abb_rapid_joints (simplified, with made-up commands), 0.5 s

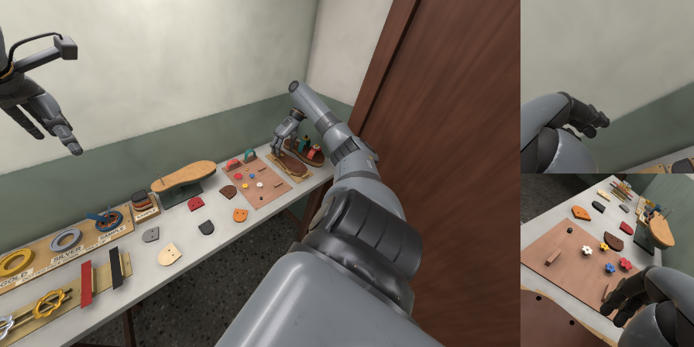R joints 15 71 11 59 98 -106 -90, 426 -621 70, -2 1 -100, 33 94 0, 57, tips 17 10 124, 27 84 125, 6 82 125, -13 40 67. L joints 109 39 -71 72 -101 85 -123, 603 -52 340, 0 0 -100, -100 0 0, 96, tips 17 13 122, 29 -106 123, 6 -107 125, -18 -107 121. Torso joints 523. Camera 102 -64 539, 46 -55 -69, -77 -64 0
T_ROB_R: MoveAbsJ [15.2,70.7,11.2,58.8,98.3,-106.3,-90.0], v10, fine, tool0;
T_ROB_R: g_MoveTo 56.6;
T_ROB_R: Set_thumb [16.9,10.0,123.7];
T_ROB_R: Set_index [26.9,83.8,124.8];
T_ROB_R: Set_middle [5.6,82.5,124.6];
T_ROB_R: Set_ring [-13.1,40.3,66.7];
T_ROB_L: MoveAbsJ [108.7,39.5,-71.1,72.4,-101.2,84.9,-123.2], v10, fine, tool0;
T_ROB_L: g_MoveTo 96.0;
T_ROB_L: Set_thumb [16.8,12.6,122.0];
T_ROB_L: Set_index [29.1,-106.0,123.5];
T_ROB_L: Set_middle [5.6,-106.9,124.6];
T_ROB_L: Set_ring [-18.0,-107.0,121.0];
Set_torso [522.8];

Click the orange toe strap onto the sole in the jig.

T_ROB_R: g_MoveTo 70.6;
T_ROB_R: Set_thumb [16.8,-13.2,121.9];
T_ROB_R: Set_index [28.8,104.2,123.9];
T_ROB_R: Set_middle [5.6,43.5,79.3];
T_ROB_R: Set_ring [-13.3,40.7,65.8];
